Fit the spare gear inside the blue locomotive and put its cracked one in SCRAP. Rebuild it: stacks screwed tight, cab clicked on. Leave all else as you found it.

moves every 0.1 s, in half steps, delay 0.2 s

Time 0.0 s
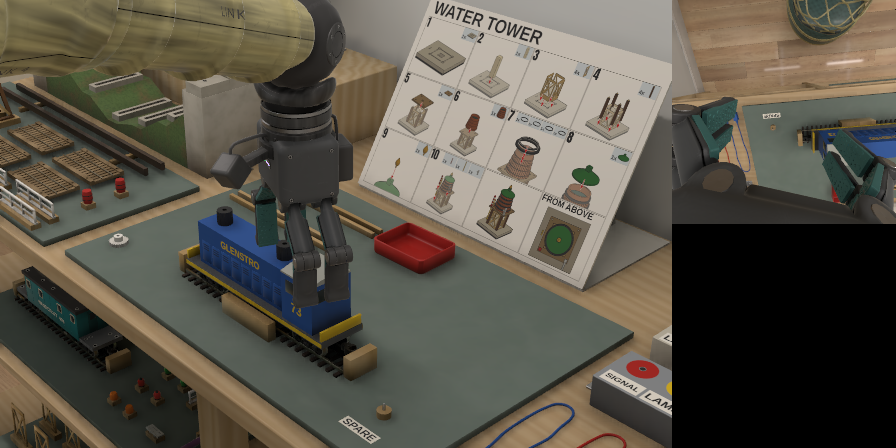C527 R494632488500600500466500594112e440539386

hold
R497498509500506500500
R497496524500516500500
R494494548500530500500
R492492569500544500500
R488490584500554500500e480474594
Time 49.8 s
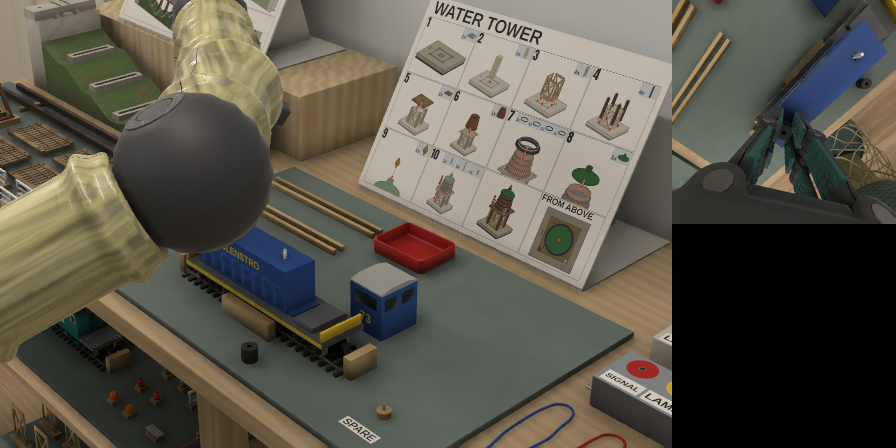C527 R468650558501600500473500404014e477584438

R500502500498392501500e517542503
R500500500498392501500e515540504
R498500501498394501500
R498500501498396501500e512534506
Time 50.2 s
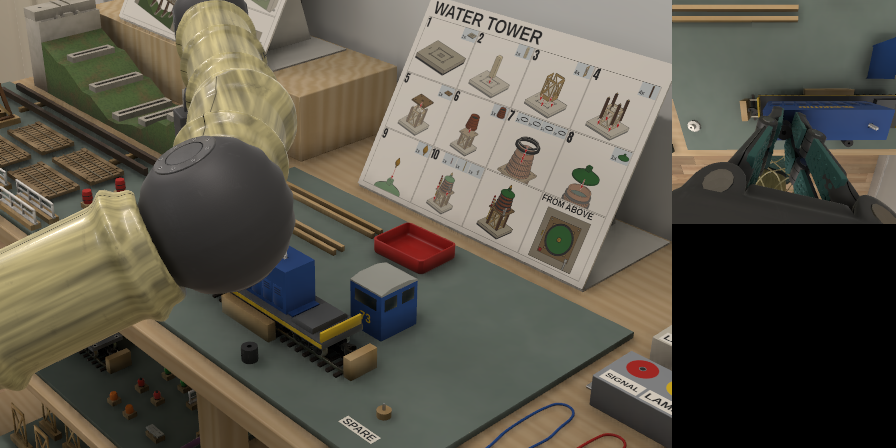C527 R468650558501600501551500414014e481592438

R498500501498396501500
R500500500498398501500e509532506
R500500500498428501500
R500500500498468501500
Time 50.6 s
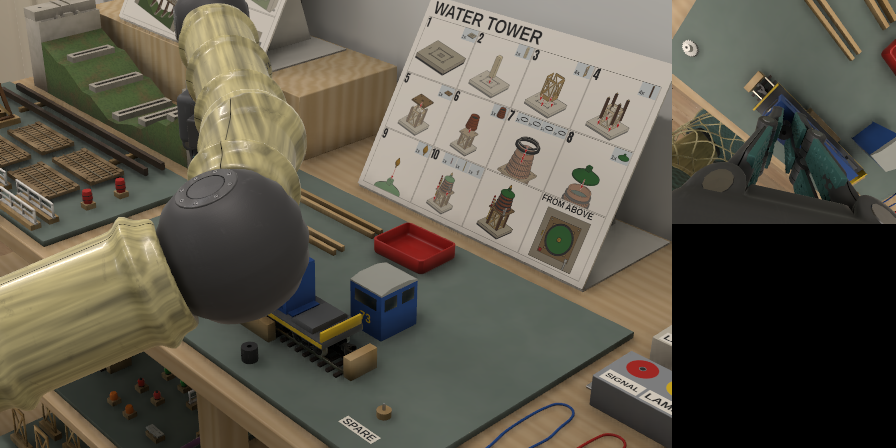C527 R468650558501600501597500475014e483599439

hold
hold
R500500500500500500514
hold
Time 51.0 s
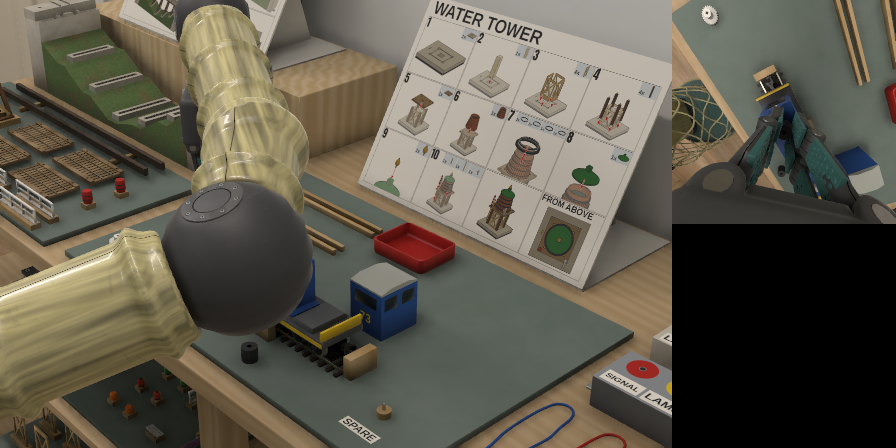C527 R468650558500600500600500498014e484602439

hold
R498498501
R498498501498502501500
R500500500500532500500e498494501
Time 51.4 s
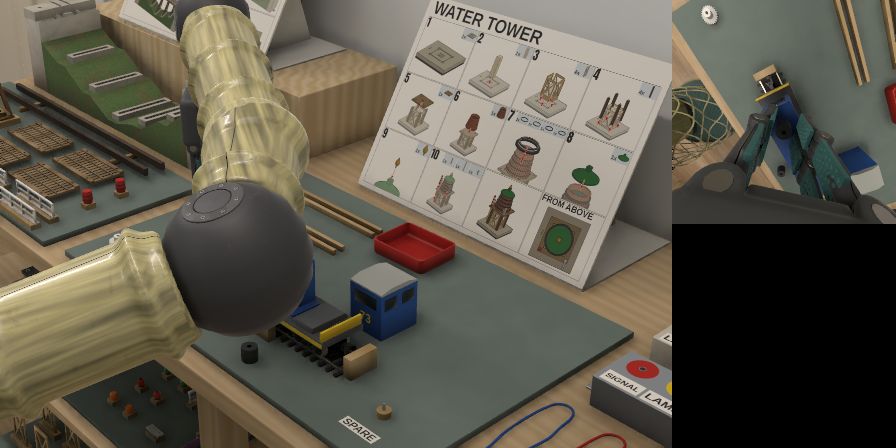C527 R468650558500600501600500498028e484602439

R500502500499572498500e496486498
R499500498499596498500
R498500501500602500500e489468498
R498500501502604499500e491472497
